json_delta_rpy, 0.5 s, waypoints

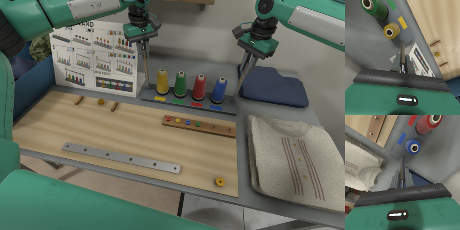R 694 -95 191, 0 1 -100, 70 71 0, 14. L 679 295 190, 0 0 -100, -74 67 0, 14. Base. Head 15 50. Camera 131 39 538, 62 15 -77, 25 -97 1

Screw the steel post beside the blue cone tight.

{"right": {"position": {"x": -0.2, "y": -1.9, "z": -0.6}, "rotation": {"roll": -0.6, "pitch": 0.3, "yaw": -63.5}, "grip": 0.00}, "left": {"position": {"x": -1.5, "y": 0.3, "z": 0.0}, "rotation": {"roll": 0.0, "pitch": -0.1, "yaw": -63.5}, "grip": 0.00}, "base": {"forward": -0.1, "left": 0.0, "turn_left": 0.0}, "head": {"pan": -0.1, "tilt": -0.1}}
